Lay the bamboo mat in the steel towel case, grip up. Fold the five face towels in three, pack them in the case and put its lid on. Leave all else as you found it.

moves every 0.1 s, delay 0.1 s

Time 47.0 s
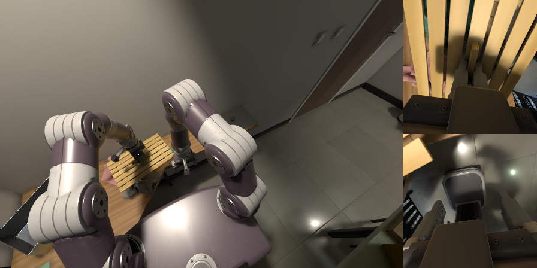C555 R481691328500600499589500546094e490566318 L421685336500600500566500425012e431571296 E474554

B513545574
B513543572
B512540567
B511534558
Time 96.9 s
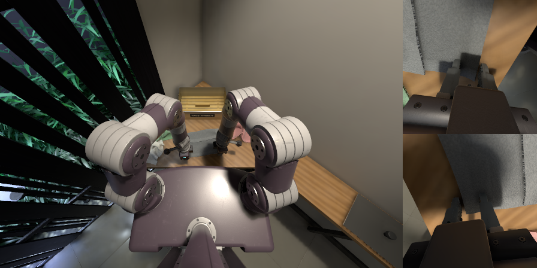C563 R529716328500600501488499599033e533590319 L479716320500600501512501401033e476590311 E500563

R500500498499500500492 L500501497499500500490
L500501497499500500490
R501501498500500500497
hold
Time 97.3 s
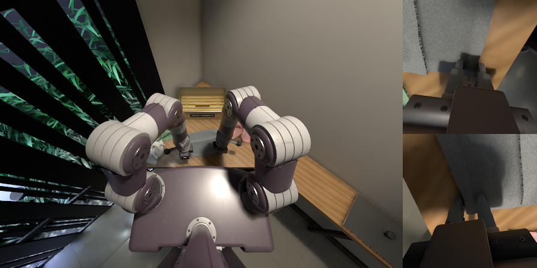C563 R529716328500600500488500599024e532590319 L479716320500600501512501401024e476590311 E500563

hold
hold
R500501499499500500490 L499501498499500500490
R500501498499500500490 L499501498499500500490
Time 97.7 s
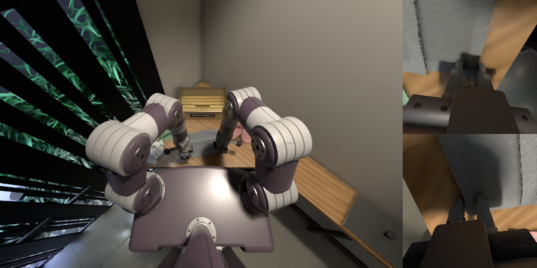C563 R529716328499600501488499599015e533590318 L479716320500600501512501401023e476590311 E500563

R500501498
hold
R500501498500500499493 L500501497500500500493
L500501497500500500493
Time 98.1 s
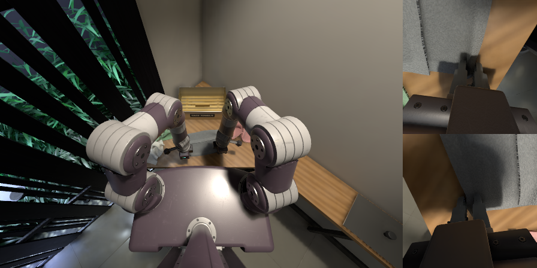C563 R529716328500600500488499599007e532590319 L479716320500600501512501401006e475590311 E500563

L499501498499500500503
L499501498
L499501499500500500497
hold
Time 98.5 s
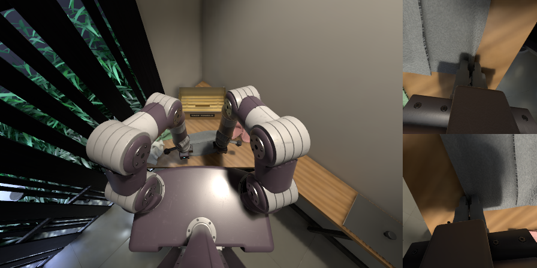C563 R529716328500600501488499599007e532590319 L479716320501600500512500401009e475590312 E500563

hold
hold
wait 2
L499500498499500501490
hold
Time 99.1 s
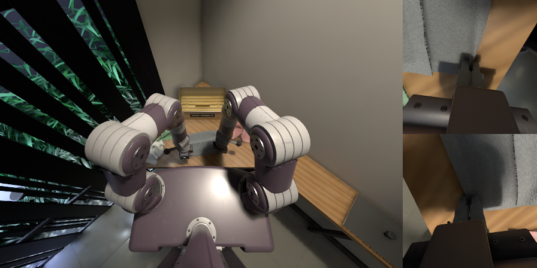C563 R529716328500600501488499599007e532590319 L479716320501600501512501401005e475590311 E500563

L499501498
hold
hold
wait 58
R500497500499500500500 L499497499e497498495
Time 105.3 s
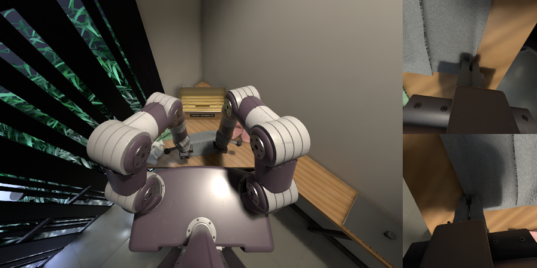C563 R529716328500600501488499599007e532589319 L479716320500600500512500401004e476590312 E500563

R500492502 L499492501499500500500
R500487505498500500500e500494504 L499487504498500500500e493491491
R500484507498500500500e502493503 L499484507497500500500e490489488
R500482509497500499495 L496480509
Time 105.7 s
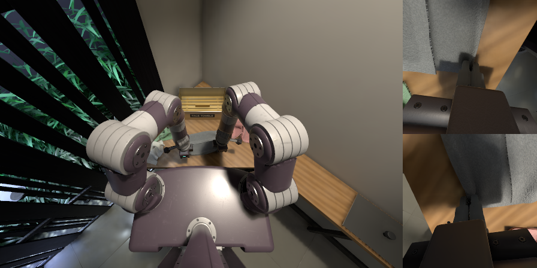C563 R529713330499600499488501599006e532587321 L480715321502600499512499401004e475588312 E500563

R499484511 L494479511497499503500e492487493
R499490511497500499500e496494514 L496488511497499502500e491496489
R499491511 L497491510497500502500
R499492510498500500500e495491527 L498491510e498499498
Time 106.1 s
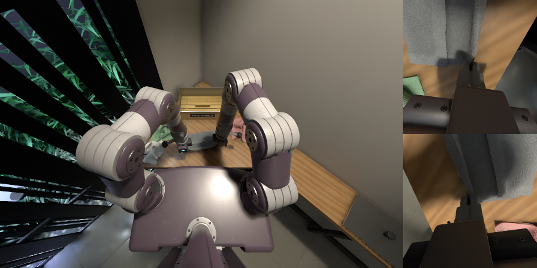C563 R528707335500600495488505599004e531582327 L478708326503600496512496401004e472583310 E500563

R500496510 L499494510498500502500e492505482
R500497505 L498493512e490506479
L497493508498501503500e497503492
Le502503497
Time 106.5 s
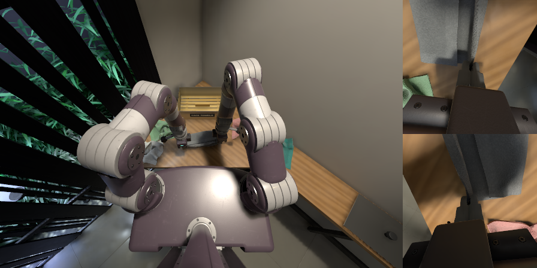C563 R528704338500600494488506599004e531578333 L478704330505600494512494401004e470581312 E500563

Le503506493
Le503505492
Le503505491
R501500498
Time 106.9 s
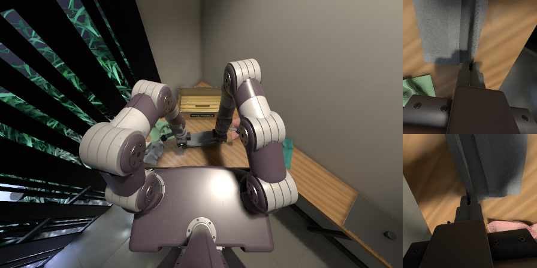C563 R528705338500600494488506599004e530578333 L477704331505600494512493401004e469581314 E500563

hold
hold
hold
hold
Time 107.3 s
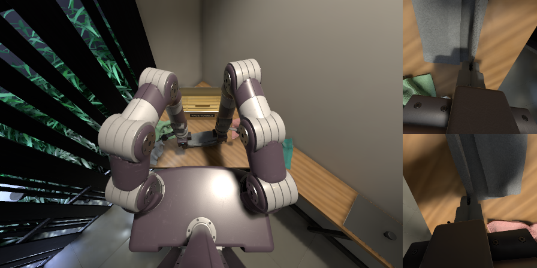C563 R528705338500600494488506599004e530578333 L477704331501600493512493401004e473578322 E500563

R500498500501500501500 L499498500501499500500e502499507
R500498504501500502500e505499501 L499498503502499499500
R501498509502500504500 L499499507504500497500
R500498511504500506500e512501497 L499498511505500496500e492501492
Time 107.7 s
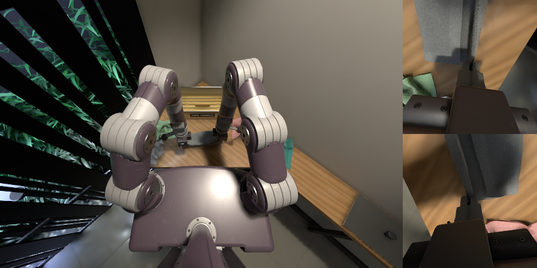C563 R528704340498600494488505599004e532578333 L477704332503600495512494401004e473578324 E500563

R499498512505500507500 L498499511506499496500
R499499514504499506500 L498499511505499496500
R499500515503499505500 L498500513504500497500
R499502515503500504500 L498502515503500497500
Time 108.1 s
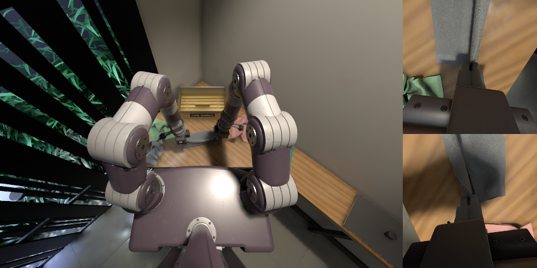C563 R527703346488599499487499599004e536578332 L477703337508600502512501401004e469578320 E500563

R499504516502500503500 L498504517503500497500
R499505517502500503500 L498505516503500498500
R499507516502500502500 L498505514503500498500
R499507514 L498506513
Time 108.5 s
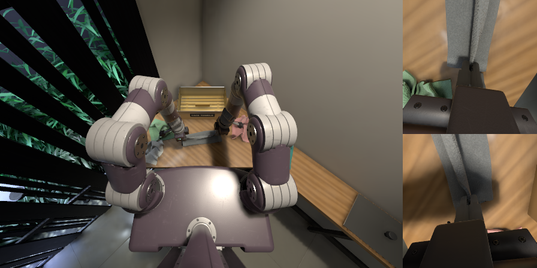C563 R526705352483599502488496599004e539581333 L476706343512599505512503401004e466581319 E500563

R500508513 L499508512
R500509512501500500500 L499509512
R500509510 L499508510
R500507507 L499505506
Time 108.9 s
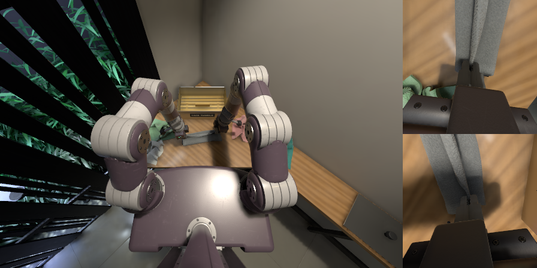C563 R526709358483598502487496599004e539585336 L475709348513599505512504401004e465586322 E500563

L499502503
hold
hold
hold
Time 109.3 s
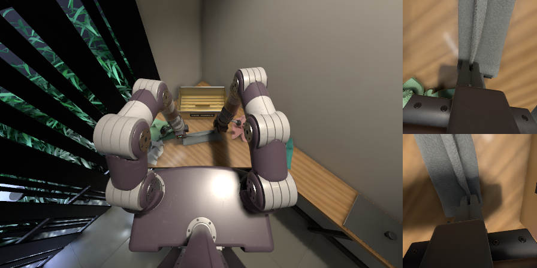C563 R525711359482598503487495599004e539587337 L475711349513599506512504401004e465588323 E500563

R500500499500500500522 L500499500500500500522
hold
hold
hold
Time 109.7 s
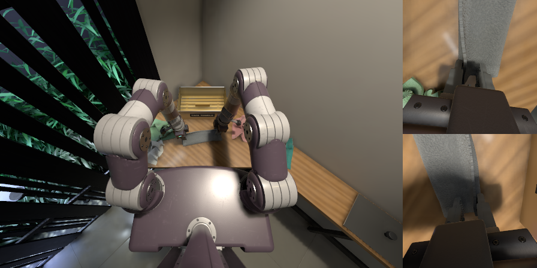C563 R525711359482598502488495599026e539588337 L475711349513599505512504401026e465588324 E500563

R500499499
L500499499
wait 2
R500495502 L500494502501500499500
R500489504500500500505e500497502 L500489504501500498505e496496491
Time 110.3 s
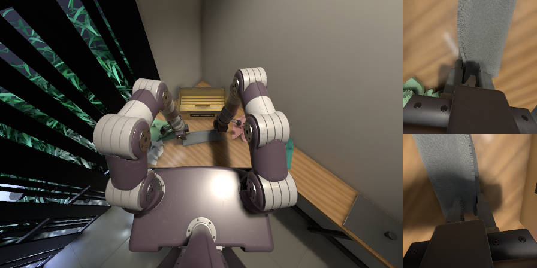C563 R525711359482598502487495599026e539588337 L475711349513599506512504401026e465588323 E500563

R500483504 L500483504501500498500
R500479501501500499522 L500479501501500498520
R501477494501500498500 L500477495
R502478487500500498509 L500478488500500501508
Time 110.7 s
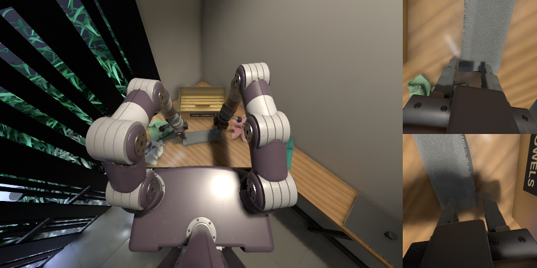C563 R525705361483598503487495599049e539582336 L475704351515599507512505401049e463583320 E500563

R503481484500500498500 L500481485500500502500
R503487485 L501486485500500502500
R502493490500500499500 L501493490
hold
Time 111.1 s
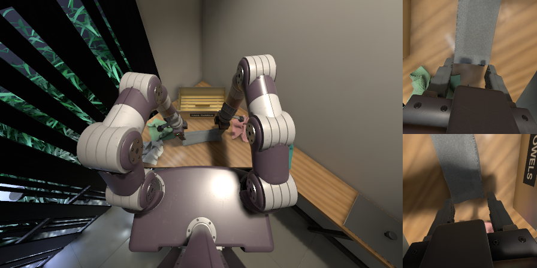C563 R526697356485599504488495599058e539574332 L475697346514599508512506401057e464575316 E500563

hold
hold
hold
hold
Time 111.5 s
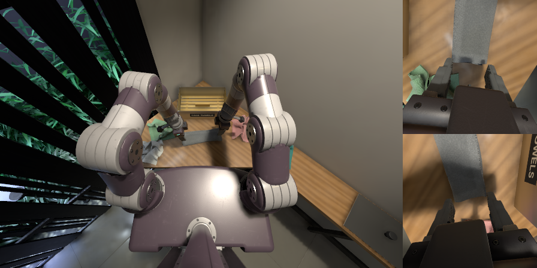C563 R527696355486599503487495599058e539573332 L475696345513599507512506401057e464574315 E500563

L502499499
L503499501501500499500
L505499502502500498500e501500502
L506499503503500498500e502499504
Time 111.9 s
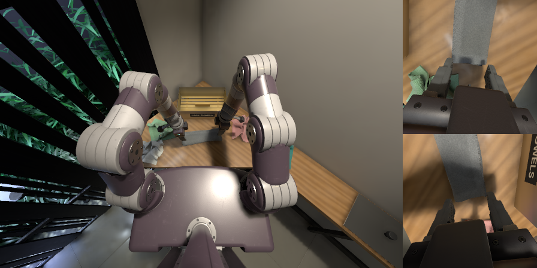C563 R527696355486599503487495599058e539573332 L476696346514599508512506401057e464575315 E500563

L506499505503500499500e504500504
L506499506504500499500e504501503
L505499505504500500500e504500504
Re500500500 L503500504504499501500e505500505
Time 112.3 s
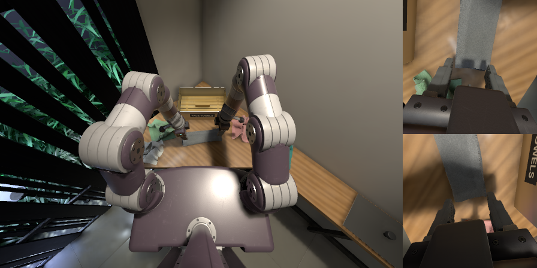C563 R527698355486599503487495599058e539574332 L479697348516598512513510401057e465576317 E500563

Re500501499 L502500504504499502500e505500505
L499501502503499503500e505500505
L498501500501499504500
L496502497500499505500
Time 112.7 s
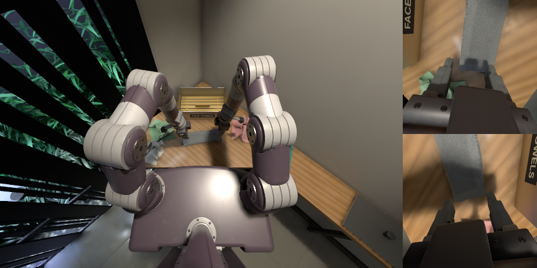C563 R527698355486599503487495599058e539575332 L479698350513598517513515402057e468576318 E500563

L495503494499500505500
L495503492498500505500
L496503489496500505500
L497503486495500505500
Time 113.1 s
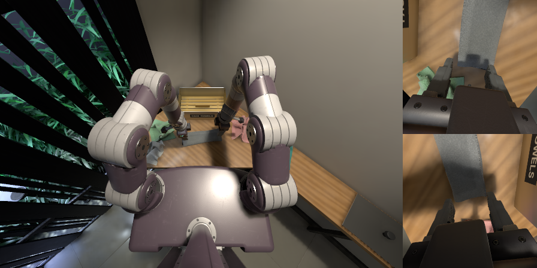C563 R527698355486599503487495599058e539575332 L477700348506599515513515402057e470576320 E500563

Re500501500 L498503485494500504500e506500505
L500502484494500502500e504502501
L501502483494500501500e503502501
Re500500500 L503501481493500501500e505500502
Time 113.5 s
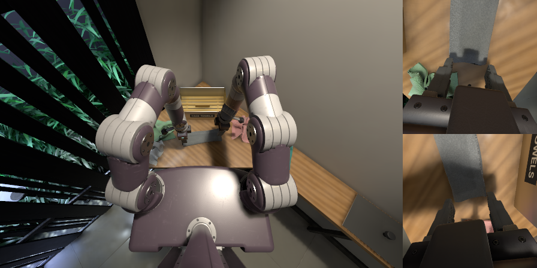C563 R527698355486599503487495599058e539575332 L476701344500600509512509401057e472576322 E500563

L503501485494500500500e504501503
Re500501499 L502501490496500500500e503501503
L502500494
L501500496499500500500
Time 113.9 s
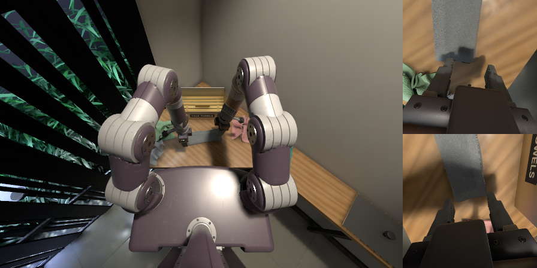C563 R527698355486599503487495599058e539575332 L477701338500600501512501401057e474576323 E500563

hold
hold
L500499499
hold
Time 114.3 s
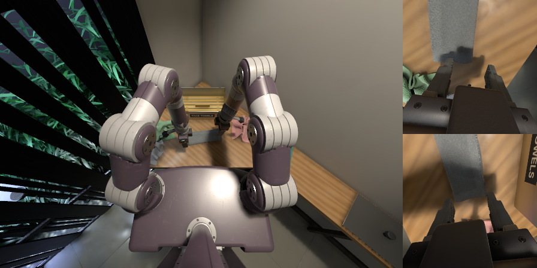C563 R527698355486599503487495599058e539574331 L478701337500600500512500401057e474575323 E500563

R499499500
R498499502502500500500
R496499504503500501500
R496499505504500501500
R497500506505501500500
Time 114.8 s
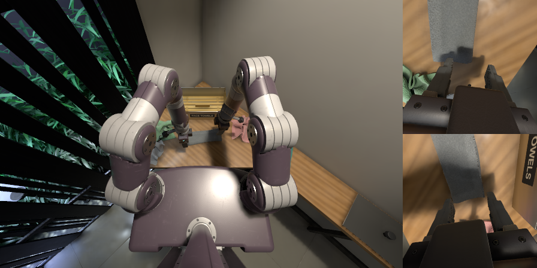C563 R526698356486599505488493599058e538575331 L478701337500600500512500401057e474575323 E500563

R498500507506501499500
R499499508506501498500
R501499507505501497500
R503500505505501496500e496501501
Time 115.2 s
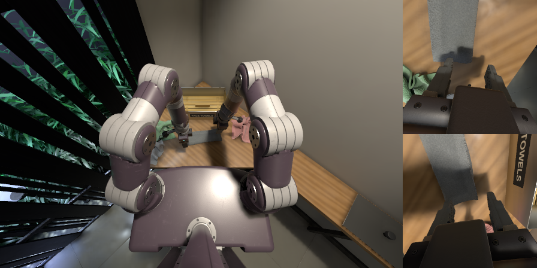C563 R525698360487598513488485598058e537576329 L478701337500600500512500401057e474575323 E500563

R505501503504501495500
R507502498502501494500
R507502494500501494500
R506502490498501494500e495500502 Le500500499
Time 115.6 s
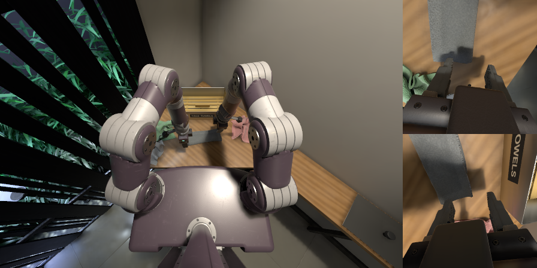C563 R527699361493598518489481598058e536576328 L478702337500600500512500401057e474576323 E500563

R505503487496501495500e495502498 Le500501498
R503503484494500496500e496504495
R501502483493500497500
R498502481492500498500
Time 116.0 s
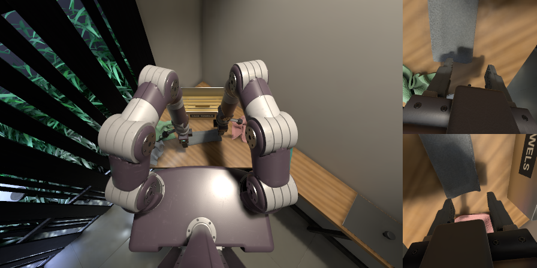C563 R529700357501599515488486598058e534576329 L478702337500600500512500401057e474576322 E500563

R496503481493500500500e494500505
R495503484494500501500e497501500 Le500500503
R495501486495500501500
R495501488496499502500
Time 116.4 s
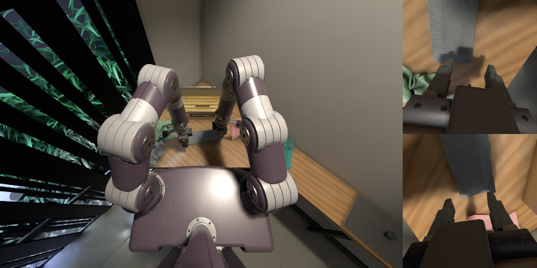C563 R528700350502600504488496599058e531575331 L478701337500600500512500401057e474575322 E500563

R496501491
R497500495499500501500
hold
hold
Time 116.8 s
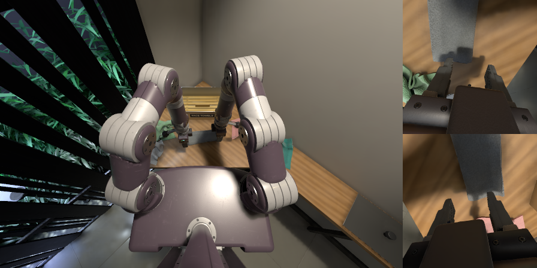C563 R526701347500600500488500599058e530575332 L478701337500600500512500401057e474575323 E500563

hold
R500504499500500500497 L500504499
R500509499 L500509499500500500495
R500515499500500500497 L500515500
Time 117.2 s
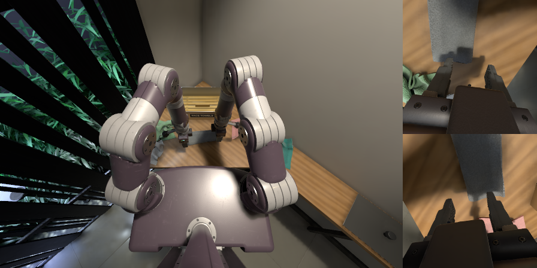C563 R526702346500600500488500599055e530576332 L478702337500600500512500401057e474576323 E500563

R500518500500500500495 L500518499500500500496
R500517499 L500517499
R500515499 L500515499
R500513499 L500513499
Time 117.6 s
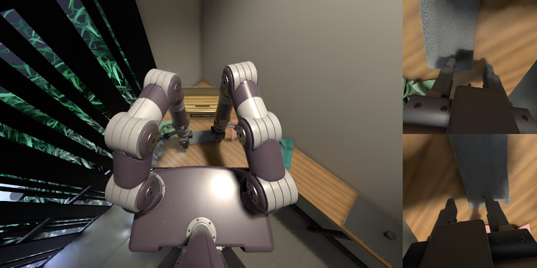C563 R526709346500600500488500599050e529582335 L478709337500600500512500401050e475582326 E500563

R500511499e500508503 L500511498e499513499
R500509499 L500509499
R500508499 L500508499
R500505499e500505503 L500505500e499507499
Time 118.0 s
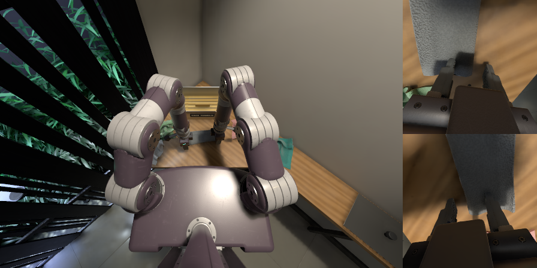C563 R526713346500600500488500599050e529586336 L478713337500600500512500401050e475587326 E500563

R500503499e500503503 L500503499e499505497
R500502499e500503502 L500502499e499504499
Re500503501 Le500503501
hold
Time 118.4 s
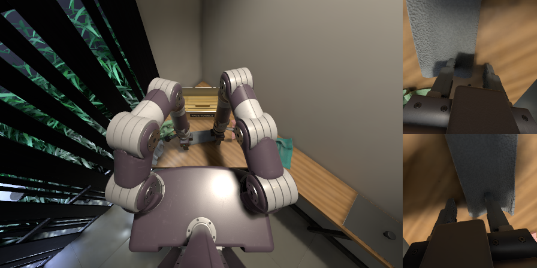C563 R526715347500600500488500599050e529589337 L478715338500600500512500401050e475589326 E500563

hold
R500502499504500501500 L500502499503500499500
R500503499508500502500e501502500 L500503499507500498500e500502502
R500503499509500502500 L500503499510500497500
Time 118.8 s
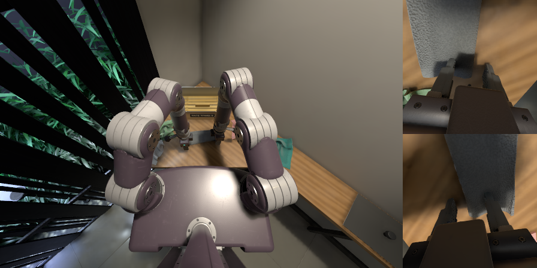C563 R526715347499600502488498599050e529589337 L478715338501600502512502401050e475589325 E500563

R500502499509500502500 L500503499509500497500
Re503504494 L500502499506500498500
R500501499502500501500
hold
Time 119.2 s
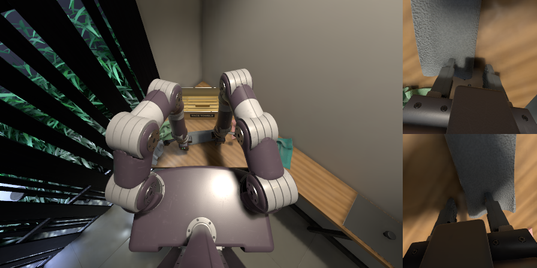C563 R526716347496599514488485598050e529590337 L478716338504599514513514402050e475590325 E500563

hold
R500500499499500500475 L500501499499500500475
R500500499500500500460 L500500499499500500460
R500499498500500500460 L500499498499500500464
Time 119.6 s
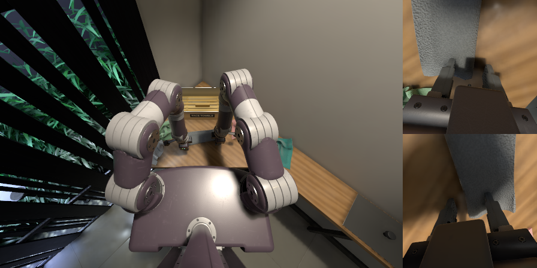C563 R526716347496599514488485598043e529590337 L478716338504599515513514402036e475590325 E500563

R501500497499500500493
R500502498
R500502499499500500495
R500501499500500500495
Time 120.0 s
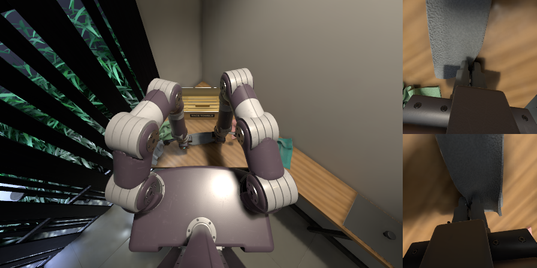C563 R526715347495599514488485598010e529589337 L478715338504599515513514402008e475589325 E500563

hold
hold
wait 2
R500499498 L499499497
R500494499499500499500 L499495498
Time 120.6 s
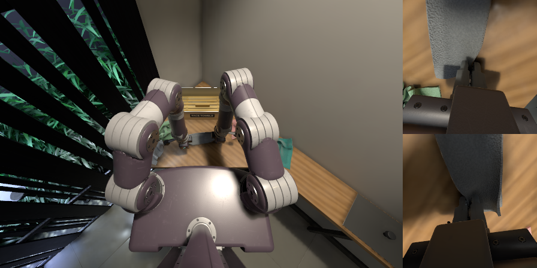C563 R526715347495599515489485598008e529589337 L478715338504599515513514402008e474589325 E500563

R500488499 L499489499
R500482500 L499482501
R500478501 L500477502
R500476503 L500476504
